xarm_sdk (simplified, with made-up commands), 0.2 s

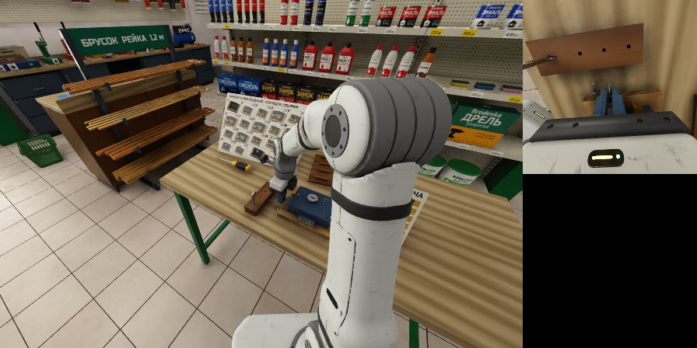R 503 58 31, 1 0 -100, 81 -59 1, 8. Base. Camera 9 148 563, 77 -2 -64, -3 -100 0
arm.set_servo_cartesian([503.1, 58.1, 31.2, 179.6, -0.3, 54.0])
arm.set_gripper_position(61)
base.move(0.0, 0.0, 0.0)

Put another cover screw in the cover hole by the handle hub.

arm.set_servo_cartesian([515.1, 56.8, 61.0, 179.6, -0.2, 55.5])
arm.set_gripper_position(3)
